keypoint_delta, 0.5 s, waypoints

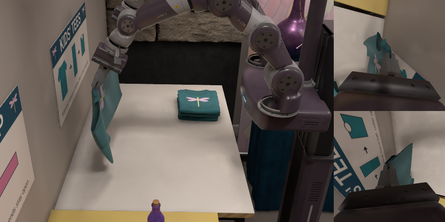R -204 549 1580, -47 89 1, 89 47 -1, 4. L -210 546 1145, -47 88 1, -88 -47 0, 3. Base. Camera 967, 1 49 87, 100 -2 0

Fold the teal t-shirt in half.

R504536499508503501500499501 L503535500508505500500500500 B500500500
